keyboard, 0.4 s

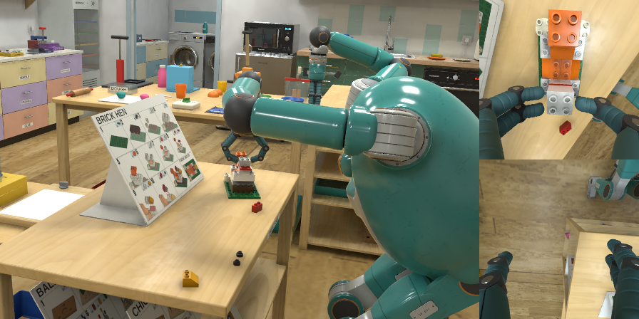R 271 307 1776, 0 100 -1, -13 -1 -99, 126, tips 0 -75 146, 12 74 147, -12 74 147. L 35 433 1479, -1 100 2, 99 1 11, 36, tips 0 28 129, 12 -26 130, -12 -26 129. Base. Camera 1251, 1 28 96, 100 -5 0

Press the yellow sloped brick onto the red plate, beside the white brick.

L> a12 r20 s60 q3 z9 thumb 0 2 1 index 0 -3 1 middle 0 -3 1
